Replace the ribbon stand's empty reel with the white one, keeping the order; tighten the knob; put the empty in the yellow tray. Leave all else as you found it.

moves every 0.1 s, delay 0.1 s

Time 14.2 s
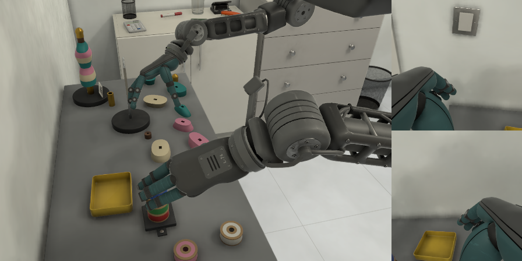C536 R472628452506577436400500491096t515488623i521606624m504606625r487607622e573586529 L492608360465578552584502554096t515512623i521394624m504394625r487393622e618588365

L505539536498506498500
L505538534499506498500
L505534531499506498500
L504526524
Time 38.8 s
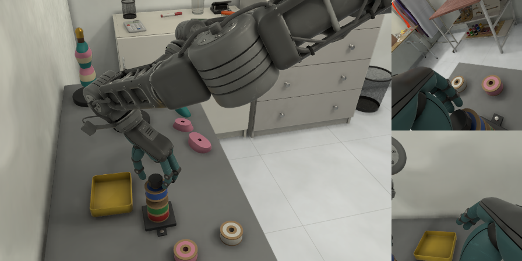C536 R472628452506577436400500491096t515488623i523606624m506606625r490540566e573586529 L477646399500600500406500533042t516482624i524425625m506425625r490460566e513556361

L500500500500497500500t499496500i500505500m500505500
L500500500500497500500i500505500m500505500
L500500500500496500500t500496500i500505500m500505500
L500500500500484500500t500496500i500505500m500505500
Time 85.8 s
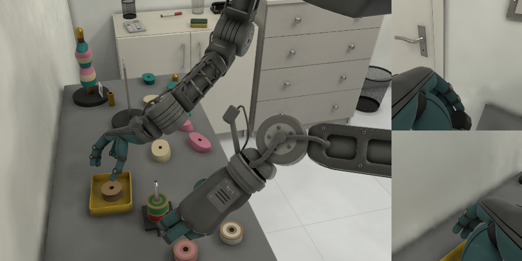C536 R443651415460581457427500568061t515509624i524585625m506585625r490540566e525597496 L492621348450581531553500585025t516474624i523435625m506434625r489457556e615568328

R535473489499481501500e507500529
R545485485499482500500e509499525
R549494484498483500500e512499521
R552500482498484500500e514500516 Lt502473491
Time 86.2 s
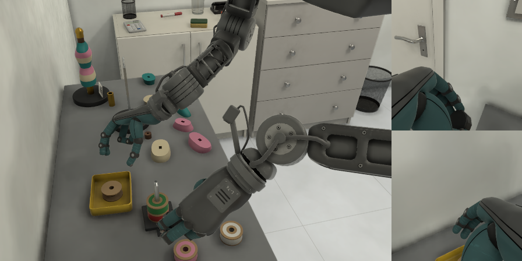C536 R456639411471580447412500548062t515509624i524585625m506586625r490540566e528597507 L492621348450581531553500585025t516474624i523435625m506434625r489457556e615568328

R553502481499483500500e513500514
R552502481499483501500e511500511
R552502482499484500500e510499510
R552501482499484500500e509499508
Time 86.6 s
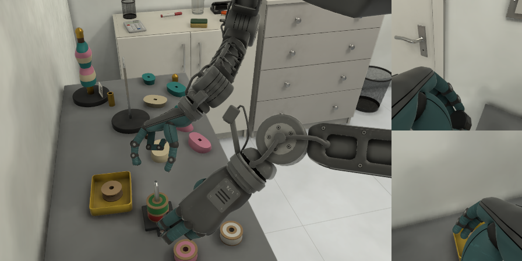C536 R478639404484579441404501527062t515509624i524585625m506586625r490540566e533597513 L492621348450581531553500585025t515474624i523435625m506434625r489457556e615568328

R553502482499484500500e508499506
R552502481499484500500e507500504
R551504482499484500500e506500502
R548510482499483500500e502500501
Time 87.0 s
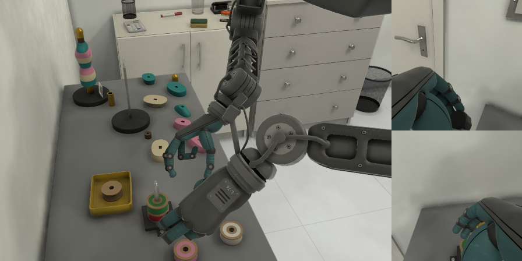C536 R499640397498578438400501505062t515509624i524585625m506586625r490540566e536597515 L492621348450581531553500585025t515474624i523435625m506434625r489457556e615568328

R544519484499481500500
R532530488498481500500
R520539493498483500500
R509542497499488500500e490500496
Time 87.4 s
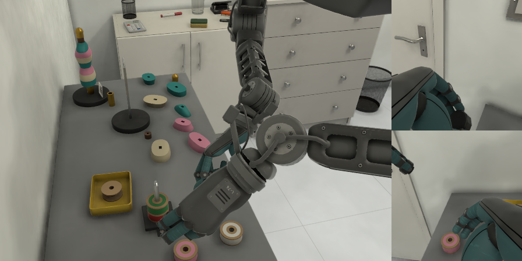C536 R517647390513577438402500480062t515509624i524585625m506586625r490540566e536597515 L492621348450581531553500585025t515474624i523435625m506434625r489457556e615568328

R503538499500493500500e494501493
R500531499e499501492
R499523500
R499513500
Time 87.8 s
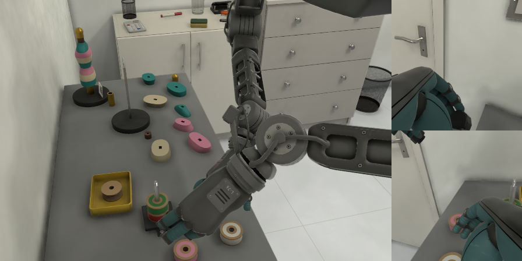C536 R520662390520577439405500469062t515509624i524585625m506586625r490540566e534597513 L492621348450581531553500585025t515474624i523435625m506434625r489457556e615568328

hold
hold
R500500500
hold
R501503499t500497500i500503500m500503500 Lt501473491
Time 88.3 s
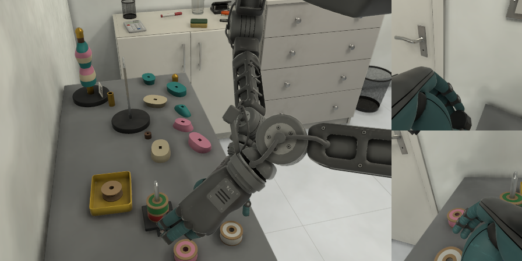C536 R520665390520577439405500469062t515509624i524585625m506586625r490540566e535598512 L492621348450581531553500585025t515474624i523435625m506434625r489457556e615568328

R501508498
R502513496t500497500
R502517495
R502517495
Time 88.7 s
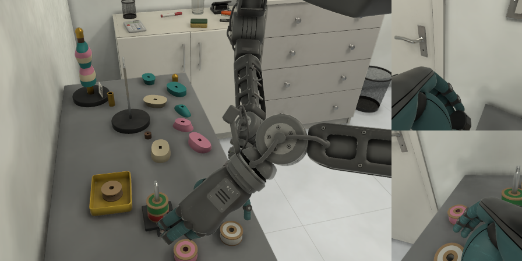C536 R520669389520577439405500469067t515506624i524588625m506588625r490540566e536598510 L492621348450581531553500585025t514474624i523435625m506434625r489457556e615568328

R502515496
R501510497
hold
R500501500
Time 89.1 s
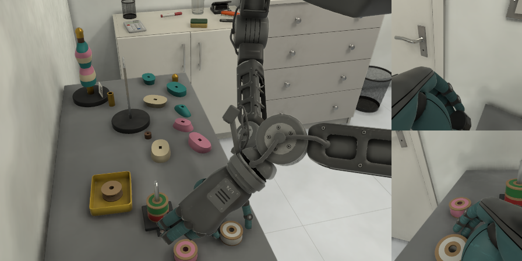C536 R521674387520577439405500469068t515506624i524588625m506588625r490540566e538598506 L492621348450581531553500585025t514474624i523435625m506434625r489457556e615568328

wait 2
Rt500506500i500495500m500495500 Lt504472491i499514496
hold
Ri500495500m500495500
Rt500505500i500495500m500495500
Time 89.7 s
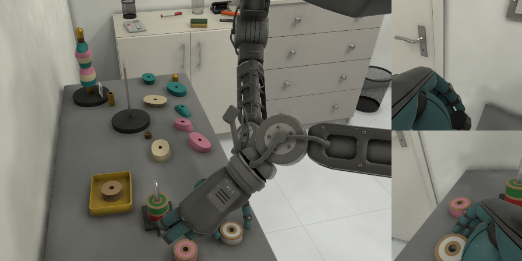C536 R521674387520577439405500469060t515509624i524584625m506585625r490540566e538598505 L492621348450581531553500585024t514474624i524436625m506434625r489457556e615568328

Rt500504500i500495500m500495500
Rt500504500i500495500m500495500
Rt500504500i500495500m500495500
Rt500499500i500501500m500495500
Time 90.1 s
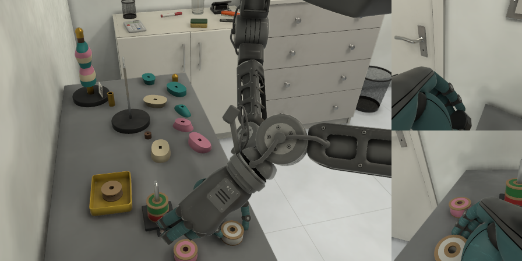C536 R521674387520577439405500469051t515514624i524579625m506579626r490540566e538598505 L492621348450581531553500585024t514474624i524436626m506434625r489457556e615568328

Rt500503500i500499500m500499500
Rt500510499i500496500m500497499r500500498
Rt501518498i499492499m500494498r500500497
Rt501518498i499491499m500492498
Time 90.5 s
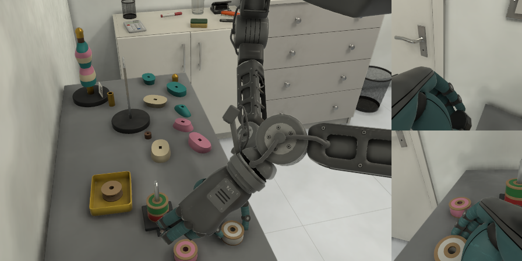C536 R521674387520577439405500469049t515514624i524578626m506578626r490540565e538598505 L492621348450581531553500585024t514474624i524436626m506434625r489457556e615568328

Rt501518497i499490498m500490497r500500497
Rt501518497r500500497
hold
Rm500491498r500500497
hold
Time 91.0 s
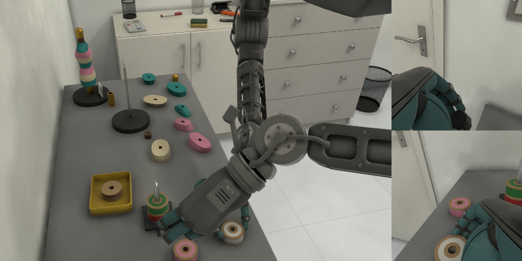C536 R521674387520577439405500469047t515515624i524577625m506577625r490540561e538598505 L492621348450581531553500585024t514474624i524436626m506434625r489457556e615568328

Rr500501497 Lt505472491i497514495
hold
hold
R500499500r500501498
R500492500
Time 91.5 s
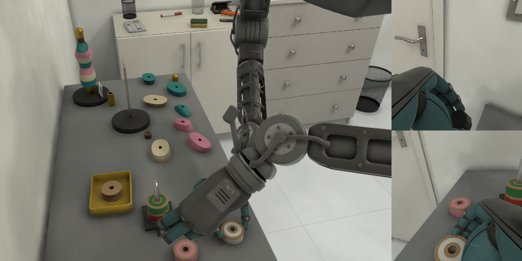C536 R521674387520577439405500469047t515515624i524577625m506577625r490541558e538598505 L492621348450581531553500585025t516474624i523435626m506434625r489457556e615568328

R499483500e493499508
R498470501500502500500r500501499e492499513
R494461502500503500500e492498515
R485457505500504500500e491497517 Lt502472490m500512495
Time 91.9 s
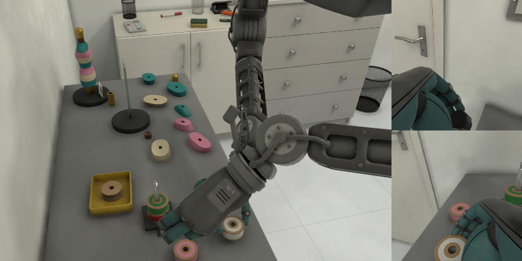C536 R521668387519577439405500470047t515515624i524577625m506577625r490542556e536598508 L492621348450581531553500585025t516474624i523435626m506434625r489457556e615568328

R473458509500505500500e486496517
R461463512499506500500e482495517
R456469514499506500500e479494516
R453475516500505500500e477493514
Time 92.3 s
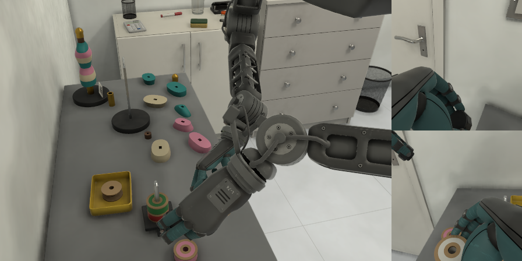C536 R511652390515577438403500476047t515515624i524577625m506577625r490543555e531597515 L492621348450581531553500585025t516474624i523435625m506434625r489457556e615568328

R452476516500505500500e476493513
R451477516500505500500e476492512
R453479516500505500500e477491511
R457488515500506500500e482492508
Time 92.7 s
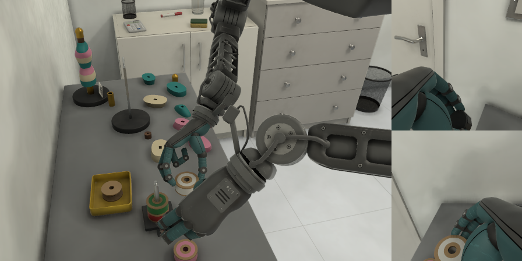C536 R492642396511577437401500483047t515515624i524577625m506577625r490543555e522594520 L492621348450581531553500585025t516474624i523435625m506434625r489457556e615568328

R463497512500506501500
R478507507500504500500
R492511502500502500500
R500510500
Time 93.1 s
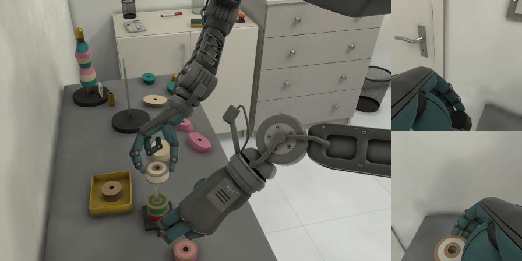C536 R477639401506577436400500490047t515515624i524577625m506577625r490543555e516592522 L492621348450581531553500585025t516474624i523435625m506434625r489457556e615568328

hold
hold
hold
hold
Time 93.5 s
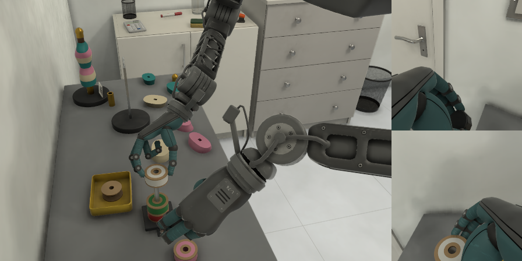C536 R477642401506577436400500491047t515515624i524577625m506577625r490543555e517592522 L492621348450581531553500585025t516474624i523435625m506434625r489457556e615568328

R500501500
R498503500
R498505500
R498505500
R500506500
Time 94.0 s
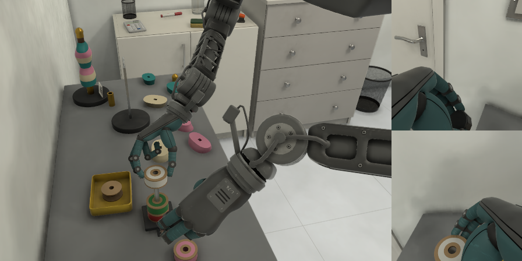C536 R476643401506577436400500491047t515515624i524577625m506577625r490543555e517592521 L492621348450581531553500585025t516474624i523435625m506434625r489457556e615568328

R500506501
R500506500
R500506500
R500506500t502519497
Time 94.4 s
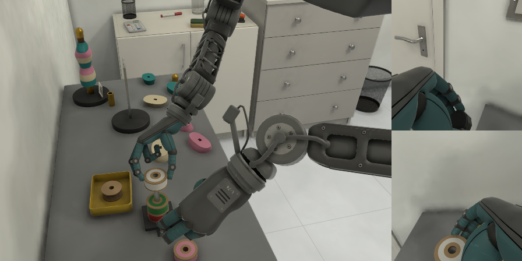C536 R476645401506577436400500491047t515515624i524577625m506577625r490543555e518592521 L492621348450581531553500585025t516474624i523435625m506434625r489457556e615568328

R500507500
R500507500
R500506500
R500506500
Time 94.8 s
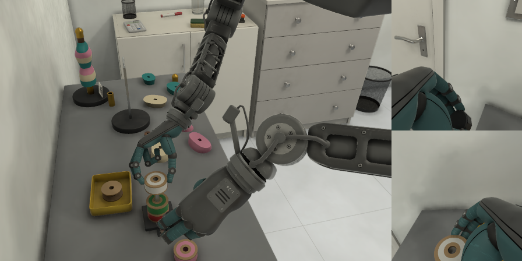C536 R476648401506577437400500491047t515515624i524577625m506577625r490543555e519593520 L492621348450581531553500585025t516474624i523435625m506434625r489457556e615568328

R500506500
R500506500
R500506500
R500506500e499500499 Lt501472490
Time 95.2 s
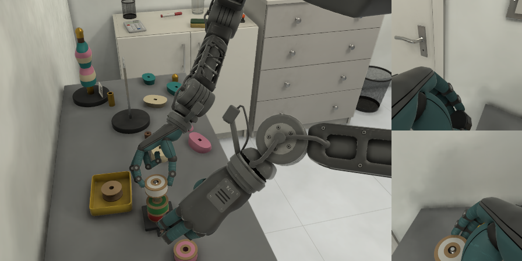C536 R476650401506577436400500491047t515515624i524577625m506577625r490543555e520593520 L492621348450581531553500585025t516474624i523435625m506434625r489457556e615568328

R500506500e498500499
R500506500
R501506500
R501506500
